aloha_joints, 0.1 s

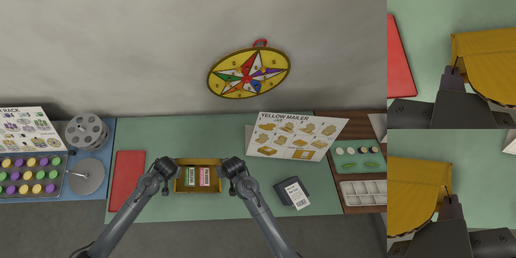R joints -11 10 -23 98 -5 -78 13, 352 -142 191, 12 0 -99, 28 -96 4, 2. L joints -6 11 -31 96 -11 -78 27, 352 100 190, 12 0 -99, -28 -96 -4, 2. Torso joints 738. Base. Head 0 69. Camera 216 0 1065, 36 0 -93, 0 -100 0
[-0.110, 0.193, -0.543, 1.670, -0.186, -1.368, 0.464, 0.02, -0.194, 0.166, -0.400, 1.715, -0.095, -1.360, 0.234, 0.02, 0.738, 0.000, 0.000, 0.000, 0.001, 1.199]

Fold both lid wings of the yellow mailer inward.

[-0.114, 0.200, -0.590, 1.676, -0.084, -1.352, 0.559, 0.00, -0.208, 0.166, -0.433, 1.722, -0.001, -1.336, 0.324, 0.00, 0.738, 0.000, 0.000, 0.000, 0.004, 1.198]
